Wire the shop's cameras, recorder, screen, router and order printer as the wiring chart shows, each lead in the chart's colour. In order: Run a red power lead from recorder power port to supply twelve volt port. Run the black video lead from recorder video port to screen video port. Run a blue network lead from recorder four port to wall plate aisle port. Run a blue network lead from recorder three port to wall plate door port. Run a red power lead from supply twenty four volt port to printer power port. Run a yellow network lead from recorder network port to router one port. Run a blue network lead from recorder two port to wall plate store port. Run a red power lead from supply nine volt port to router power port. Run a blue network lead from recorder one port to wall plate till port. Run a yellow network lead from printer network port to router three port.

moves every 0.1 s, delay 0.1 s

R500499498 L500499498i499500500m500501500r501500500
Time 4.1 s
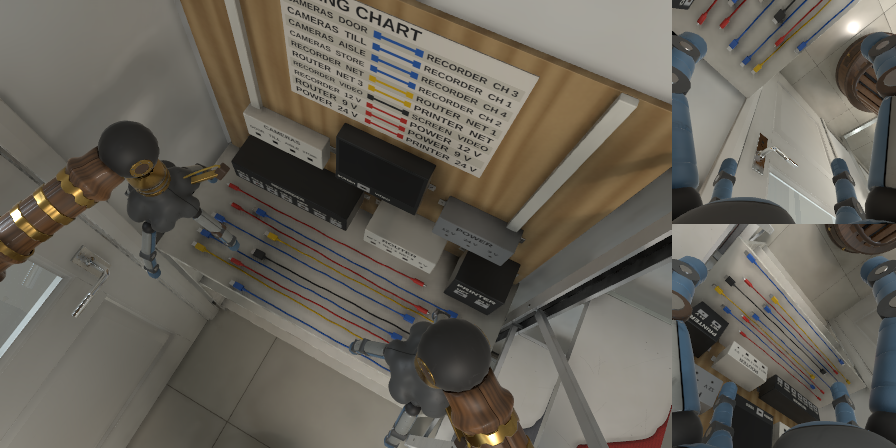C569 R535717264500600500408500540196t500390679i609500679m500609679r391500679e577678173 L426729336500600500592500460195t500610679i610500679m500390679r390500679e348673267

R500499498t500506500i494500500m500494500r506500500 L500498498t500494500i494500500m500506500r506500500
R500497499t500512500i489500500m500489500r511500500e504492503 L500497499t500488500i488500500m500511500r512500500
R500496499t500511500i489500500m500489500r511500500e507487504 L500496499t500489500i489500500m500511500r512500500
R500496498t500508500i489500500m500489500r511500500e507487503 L500495498t500492500i489500500m500511500r511500500
R500497498t500505500i489500500m500489500r511500500e505491503 Lt500494500i489500500m500511500r511500500
Rt500505500i489500500m500489500r511500500 Lt500495500i489500500m500511500r511500500
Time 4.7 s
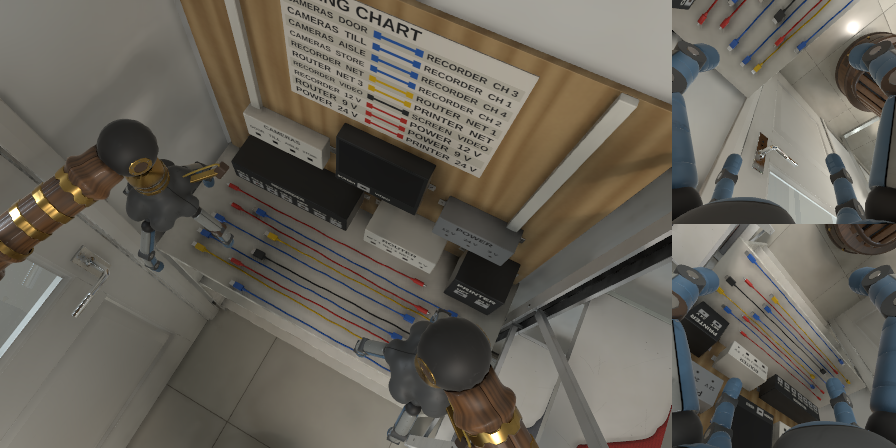C569 R535716264500600500408500540173t500404679i596500679m500596679r404500679e579674174 L426728336500600500592500460172t500597679i596500679m500404679r405500679e348673267

R501498499t500506500i489500500m500489500r511500500 Lt500494500i489500500m500511500r511500500
Rt500507500i489500500m500489500r511500500 Lt500493500i489500500m500511500r511500500
Rt500508500i489500500m500489500r511500500 L501499499t500492500i489500500m500511500r511500500
Rt500508500i489500500m500489500r511500500 Lt500491500i489500500m500511500r512500500
Rt500509500i489500500m500489500r511500500 Lt500491500i488500500m500512500r512500500
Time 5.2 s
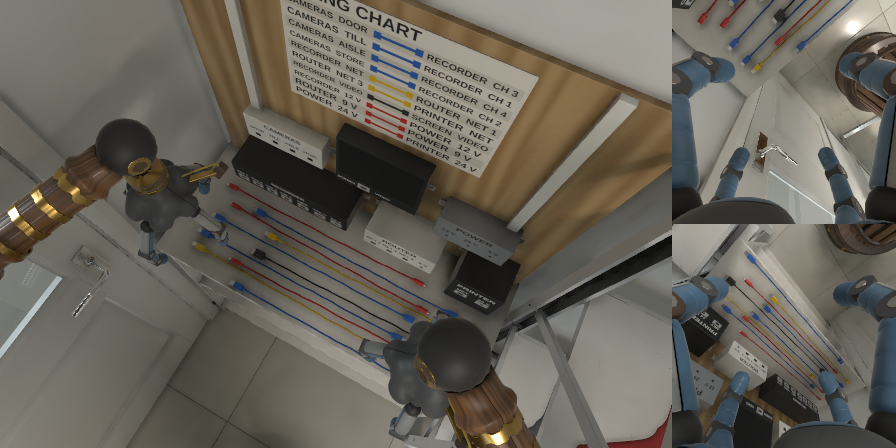C569 R535716264500600500408500540145t500414679i578500679m500578679r422500679e580674174 L426727336500600500592500460144t500586679i578500679m500422679r422500679e348673267

Rt500509500i488500500m500488500r512500500 L501498498t500491500i488500500m500512500r512500500
Rt500509500i488500500m500488500r512500500 Lt500491500i488500500m500512500r512500500
Rt500509500i488500500m500488500r512500500 Lt500491500i488500500m500512500r512500500
Rt500511500i488500500m500488500r512500500 L501499498t500489500i488500500m500512500r512500500
Rt500512500i487500500m500487500r513500500 Lt500488500i487500500m500513500r513500500
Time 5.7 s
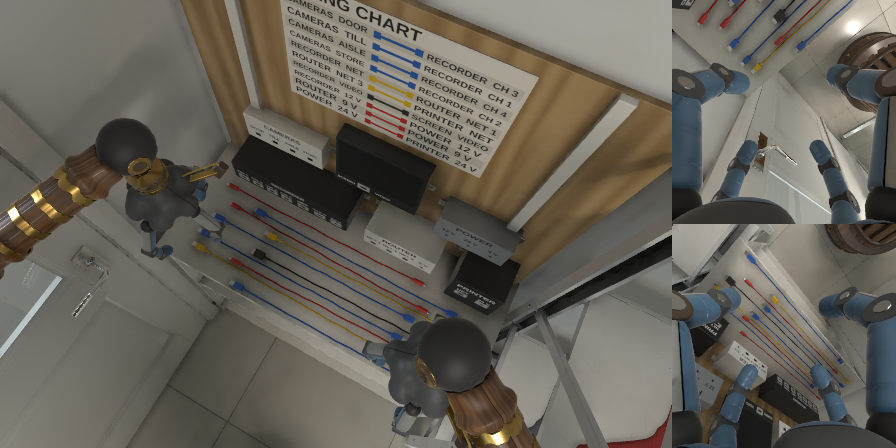C569 R535716264500600500408500540113t500429679i561500679m500561679r439500679e580674174 L426727336500600500592500460112t500571679i560500679m500440679r441500679e348672267

Rt500512500i487500500m500487500r513500500 Lt500488500i487500500m500513500r513500500
Rt500513500i487500500m500487500r513500500 Lt500487500i487500500m500513500r513500500
Rt500513499i487500499m500487499r513500499 Lt500487500i487500500m500513500r513500500
Rt500513499i487500499m500487499r513500499 Lt500487500i487500500m500513500r513500500
Rt500513500i487500500m500487500r513500500 L503499499500501500500t500487499i487500499m500513499r513500499
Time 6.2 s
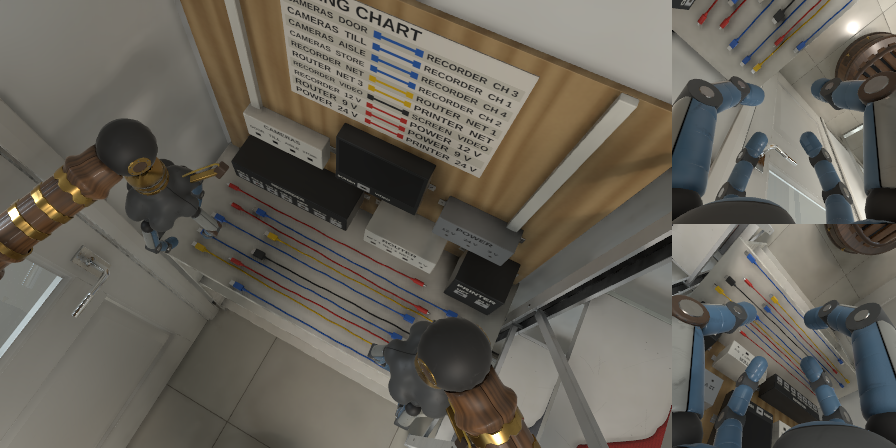C569 R535716264500600500408500540073t500449679i541500679m500541679r459500679e580674174 L426727336500600500592500460072t500551679i541500679m500459679r460500679e349673267

Rt500512500i490500500m500490500r510500500 L507498498501503499500t500487499i493500499m500507499r507500499
Rt500512500i495500500m500495500r505500500 L511497498502504498500t500487500i494500500m500506500r505500500e508504500
Rt500512500i497500500m500497500r503500500 L515497497502506498500t500489500i497500500e511506500
Rt500505498i489500496m500489496r511500496 L521497496503509497500t500496498i489500496m500511496r511500496e513507500
Rt500501500i499500500m500499500r501500500 L525495496504511496500t500499500i499500500m500501500r501500500e515508500
